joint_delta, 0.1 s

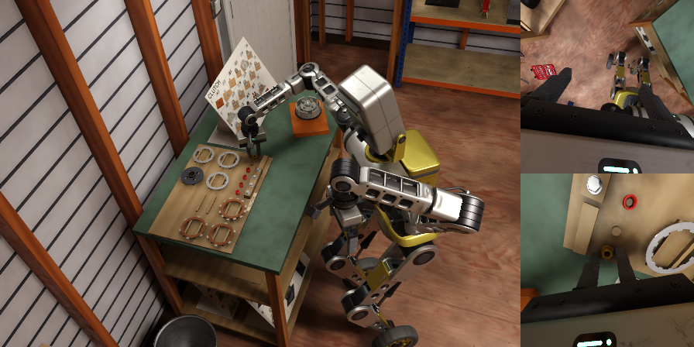R joints 65 85 -79 101 86 -78 -74, 365 -457 35, -1 1 -100, 100 -1 -1, 27. L joints 7 142 28 94 -31 109 -154, 283 287 466, 0 0 -100, 0 -100 0, 110. Torso joints 368. Base. Camera 573 967 1527, -10 -66 -75, -96 26 -10

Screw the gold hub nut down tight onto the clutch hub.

R489496494495495516490500 B500500500
